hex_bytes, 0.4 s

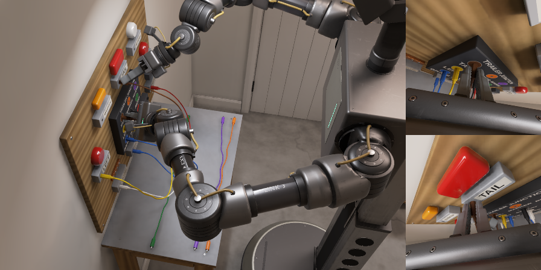R -213 863 904, -83 48 -27, 13 65 75, 12. L -213 977 853, -67 49 56, 15 -65 75, 11. Base. Camera 2198, 1 78 63, 100 -1 0

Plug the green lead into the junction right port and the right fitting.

8128047F27F27ED806C3B7FB7F87F0800800800C3D7FA800800
